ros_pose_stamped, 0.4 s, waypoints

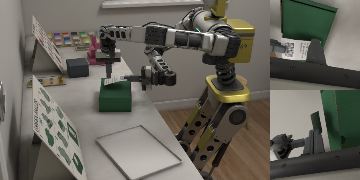R 438 -29 118, 98 -21 -6, -6 1 -100, 0. L 526 16 153, 0 0 -100, 100 -6 0, 0. Base. Camera 553 1552 792, -9 -90 -42, -100 9 1
right_pose: {position: {x: 0.4382, y: -0.0291, z: 0.1178}, orientation: {x: -0.458, y: 0.564, z: -0.535, w: 0.431}}
right_gripper: {position: 0.0003}
left_pose: {position: {x: 0.5263, y: 0.0161, z: 0.1527}, orientation: {x: -0.727, y: -0.687, z: 0.001, w: 0.001}}
left_gripper: {position: 0.0000}
base: {forward: 0.0000, left: 0.0000, turn_left: 0.000}

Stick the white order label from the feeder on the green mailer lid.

right_pose: {position: {x: 0.4385, y: -0.0316, z: 0.0881}, orientation: {x: -0.458, y: 0.565, z: -0.534, w: 0.431}}
right_gripper: {position: 0.0000}
left_pose: {position: {x: 0.5294, y: -0.0360, z: 0.1055}, orientation: {x: -0.727, y: -0.687, z: -0.001, w: 0.001}}
